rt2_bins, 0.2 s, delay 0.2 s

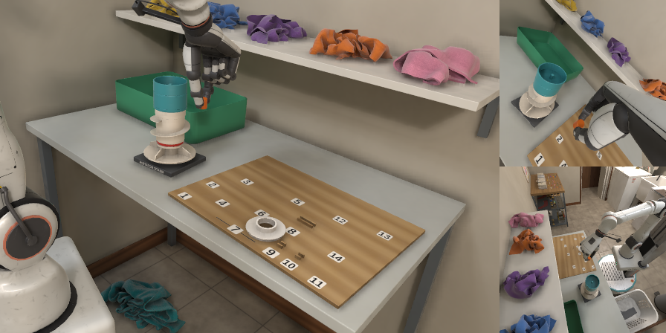R 523 204 250, 0 -1 -100, 83 55 0, 6, tips 21 48 176, 22 86 177, 9 64 89, -14 60 80, -31 59 72. Base. Camera 19 -666 572, 54 71 -44, 82 -57 8

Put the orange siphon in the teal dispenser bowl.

0 127 165 141 126 128 130 255 128 128 128 128 128 128 128 128 128 128 128 128 128 128 128 128 128 128
